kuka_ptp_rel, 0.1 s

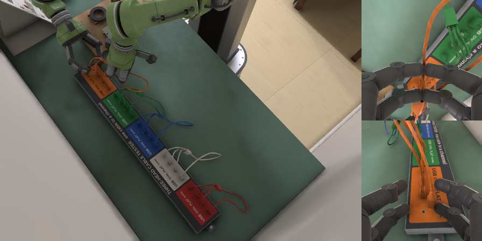R joints 11 8 42 30 93 -99 23, 596 -73 61, 21 85 -48, 97 -24 0, 33, tips 18 -25 146, 18 24 146, -18 24 147, -18 -25 147. L joints -14 13 45 55 137 136 -14, 576 40 129, 5 -15 -99, 94 35 0, 0, tips 18 9 132, 18 -5 132, -18 -6 132, -18 7 132. Torso joints 735. Base. Camera 885 431 980, -32 -17 -93, -61 79 6

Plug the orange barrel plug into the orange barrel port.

R: PTP_REL {A1 -0.88, A2 -0.32, A3 1.72, A4 0.45, A5 -2.66, A6 -0.40, A7 2.63}
R: GRIP(32.8)
L: SET_ring({ring_x 0.0, ring_y -1.0, ring_z -0.5})
